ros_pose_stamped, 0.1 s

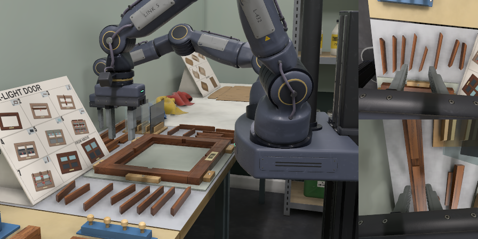R 662 -330 47, 0 0 -100, -99 14 0, 28. L 452 291 181, -1 0 -100, 98 -21 -1, 40. Base. Camera 200 1331 460, 11 -97 -22, -99 -11 -1
right_pose: {position: {x: 0.6623, y: -0.3304, z: 0.0471}, orientation: {x: -0.655, y: 0.755, z: 0.000, w: 0.001}}
right_gripper: {position: 0.0280}
left_pose: {position: {x: 0.4524, y: 0.2915, z: 0.1808}, orientation: {x: -0.778, y: -0.629, z: 0.002, w: 0.003}}
left_gripper: {position: 0.0402}
base: {forward: 0.0000, left: 0.0000, turn_left: 0.000}

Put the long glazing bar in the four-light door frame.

right_pose: {position: {x: 0.6627, y: -0.3305, z: 0.0275}, orientation: {x: -0.656, y: 0.755, z: 0.000, w: 0.001}}
left_pose: {position: {x: 0.4526, y: 0.2916, z: 0.1811}, orientation: {x: -0.778, y: -0.629, z: 0.002, w: 0.003}}
